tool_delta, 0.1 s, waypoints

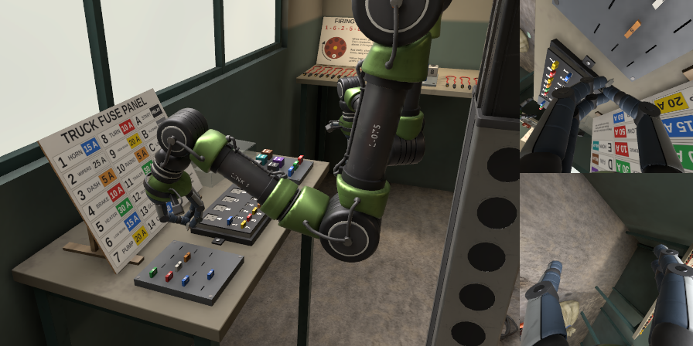R 282 570 1519, -12 78 61, -31 -61 73, 126, tips 0 -75 146, 12 74 147, -12 74 147. L -157 498 863, 22 90 38, -93 31 -21, 0, tips 0 4 143, 12 -8 146, -12 -1 143. Base. Camera 572, 0 41 91, 100 0 0

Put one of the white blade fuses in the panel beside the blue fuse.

R499500500501501499500i500500500m500500500 L456417541506504493500t500483490i500521489m500511494
